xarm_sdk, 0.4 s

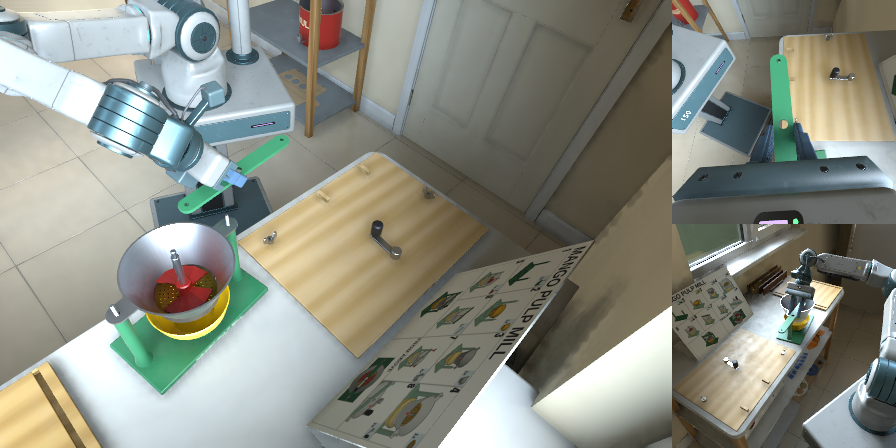R 500 -15 216, -28 54 -79, 89 46 -1, 27. Base. Camera 1032 -101 724, -57 32 -76, 39 92 9
arm.set_servo_cartesian([500.4, -14.6, 216.3, -179.5, -37.4, 117.0])
arm.set_gripper_position(210)
base.move(0.0, 0.0, 0.0)

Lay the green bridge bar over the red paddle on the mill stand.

arm.set_servo_cartesian([566.0, -87.8, 240.8, -179.4, -36.0, 118.9])
arm.set_gripper_position(2)
base.move(-0.1, 0.0, 0.0)
